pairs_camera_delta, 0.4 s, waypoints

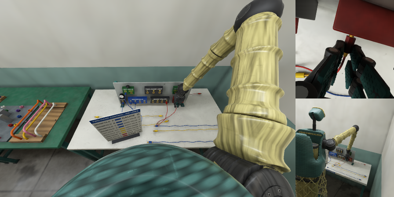R 278 59 957, 0 59 81, 100 -1 0, 14. Base. Head -16 49. Camera 873, 0 -66 -75

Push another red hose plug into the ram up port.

position x=+0 y=-3 z=+1 rotation rx=+4.1 ry=+0.1 rz=-0.1 grip=-14 | base forward=+0 left=+0 turn_left=+0.0
